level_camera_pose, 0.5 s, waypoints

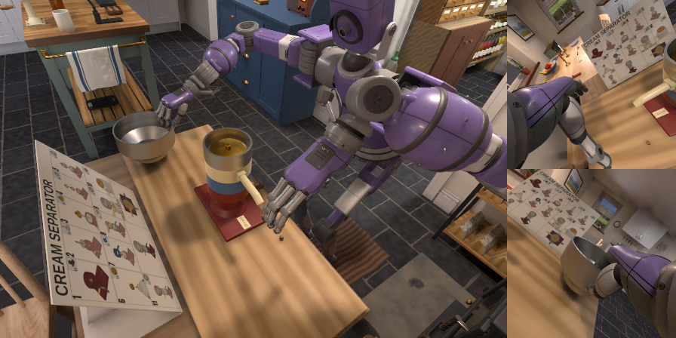R -267 559 795, -31 91 -28, -66 -41 -62, 0, tips 15 38 124, 22 53 125, 4 53 125, -12 60 121. L 99 402 336, 0 100 0, 80 0 60, 96, tips 15 26 115, 21 -119 116, 4 -120 117, -12 -120 113. Base. Camera 667, 3 69 73, 100 -4 0
R433640449469591472434459438000t500500500i500500500m500500500r500500500 L525601334500600500580500560096t500500500i500500500m500500500r500500500 B500500500

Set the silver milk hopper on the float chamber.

R445600441471591469438458434000t502517493i499492497m500497498r500498499 Lt499500501i500499499r500499500
